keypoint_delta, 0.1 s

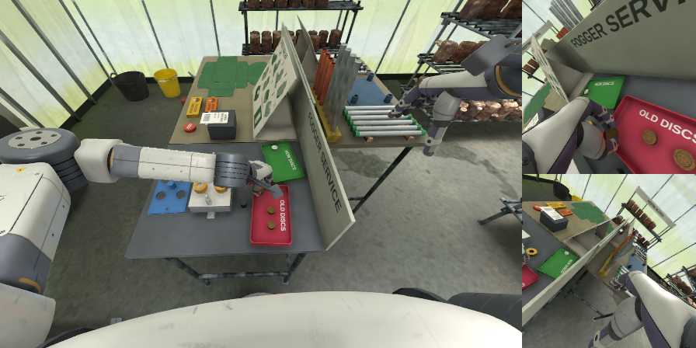R 307 245 306, 0 100 0, -10 0 99, 96, tips 15 -12 123, 21 106 124, 4 106 125, -13 107 122, -28 104 102. L 1 504 331, -1 100 0, -51 0 -86, 16, tips 15 -30 124, 24 -59 125, 7 -62 126, -10 -43 56, -22 -42 51. Base. Head -6 52. Camera 557, 0 79 61, 100 0 0

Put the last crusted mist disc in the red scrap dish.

R500500500 L519525488508500514496500486t501483495i499507498m499511495r500500500l500500501 B500500500
